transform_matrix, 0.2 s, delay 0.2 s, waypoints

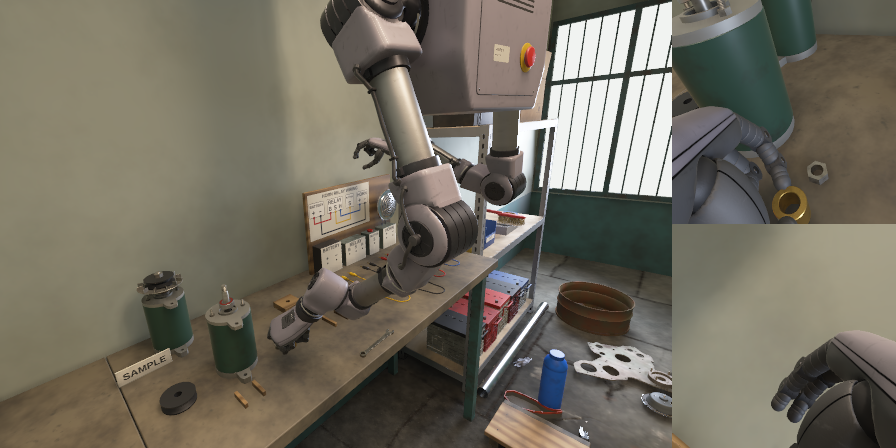R 544 -221 428, 71 29 -65, 60 24 76, 36, tips 15 22 124, 23 73 126, 5 73 125, -11 40 66, -27 38 59. L 269 289 34, 26 -21 -94, -50 -87 6, 10, tips 15 -28 108, 22 -62 110, 5 -44 63, -12 -42 56, -28 -40 51. Base. Camera -376 608 556, 77 -58 -29, -61 -79 -6
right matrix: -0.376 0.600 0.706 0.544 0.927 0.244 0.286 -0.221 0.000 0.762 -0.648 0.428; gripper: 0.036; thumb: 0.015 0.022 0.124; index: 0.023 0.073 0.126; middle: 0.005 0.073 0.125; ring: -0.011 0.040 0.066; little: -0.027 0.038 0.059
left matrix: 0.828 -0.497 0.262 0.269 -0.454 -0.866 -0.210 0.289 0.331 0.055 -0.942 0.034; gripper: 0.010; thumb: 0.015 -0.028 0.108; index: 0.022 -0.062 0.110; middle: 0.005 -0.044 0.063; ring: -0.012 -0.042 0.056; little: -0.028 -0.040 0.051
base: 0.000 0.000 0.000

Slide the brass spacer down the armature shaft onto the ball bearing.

right matrix: -0.378 0.600 0.705 0.544 0.926 0.245 0.289 -0.221 0.001 0.762 -0.648 0.429; thumb: 0.015 0.021 0.124; ring: -0.012 0.040 0.065; little: -0.027 0.037 0.058
left matrix: 0.820 -0.505 0.270 0.277 -0.459 -0.862 -0.217 0.303 0.342 0.054 -0.938 0.131; gripper: 0.000; thumb: 0.016 -0.035 0.106; index: 0.022 -0.055 0.106; middle: 0.005 -0.045 0.063; little: -0.027 -0.039 0.053
